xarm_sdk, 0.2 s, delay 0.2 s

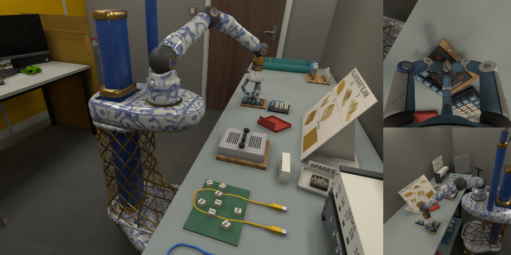R 389 450 33, -7 4 -100, 96 26 -5, 20, tips 0 -18 132, 15 9 133, -16 9 133. Base. Camera 492 -889 521, -28 83 -48, 94 33 2
arm.set_servo_cartesian([389.0, 449.7, 32.6, -176.9, -3.1, 104.9])
arm.set_gripper_position(118)
arm.move_thumb(0.0, -18.1, 132.2)
arm.move_index(15.2, 8.8, 132.8)
arm.move_middle(-15.7, 8.7, 132.5)
base.move(0.0, 0.0, 0.0)

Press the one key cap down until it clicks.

arm.set_servo_cartesian([389.0, 449.9, 35.2, -176.8, -3.1, 104.9])
arm.set_gripper_position(47)
arm.move_thumb(0.0, -12.3, 132.2)
arm.move_index(9.2, 4.8, 132.7)
arm.move_middle(-10.6, 6.1, 132.5)
base.move(-0.1, -0.1, 0.0)
